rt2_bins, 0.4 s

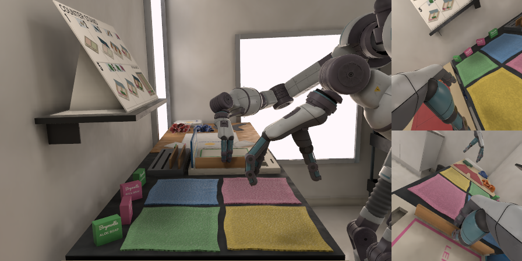R 663 -49 74, 2 -1 -100, 0 100 -1, 3, tips 21 46 152, 28 69 154, 6 70 153. L 552 549 196, -1 1 -100, -100 0 1, 119, tips 21 14 152, 30 -130 154, 6 -130 154. Base. Camera 702 1246 434, 7 -98 -18, -100 -6 -4

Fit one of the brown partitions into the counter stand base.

0 128 128 130 128 128 128 247 124 107 136 128 142 134 128 135 130 128 128 128 128 128 128 0 128 128 128 128 128 128 128 128 128 128 128 128
